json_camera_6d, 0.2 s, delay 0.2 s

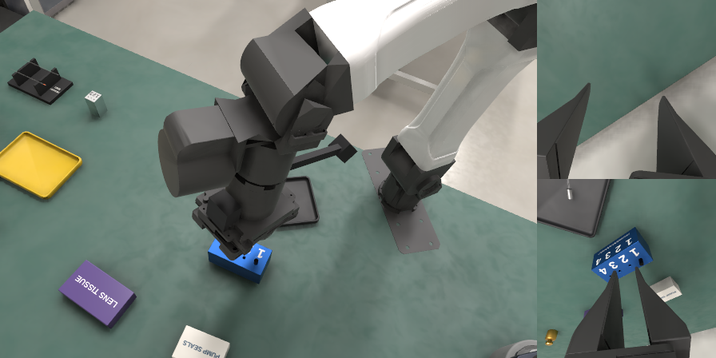R -8 61 519, -22 65 73, 68 64 -37, 20. L 5 436 247, -4 50 86, 20 85 -49, 75. Camera 1409, 8 -54 -84
{"right": {"position": [-0.008, 0.061, 0.519], "rotation": [0.704, -0.411, 0.579, 0.676, 0.637, -0.369], "gripper": 0.020}, "left": {"position": [0.005, 0.436, 0.247], "rotation": [0.979, -0.152, 0.133, 0.198, 0.852, -0.485], "gripper": 0.075}}

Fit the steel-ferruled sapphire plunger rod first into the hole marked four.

{"right": {"position": [-0.005, 0.020, 0.560], "rotation": [0.916, -0.261, 0.305, 0.383, 0.794, -0.471], "gripper": 0.020}, "left": {"position": [0.005, 0.436, 0.247], "rotation": [0.979, -0.152, 0.133, 0.198, 0.852, -0.485], "gripper": 0.075}}
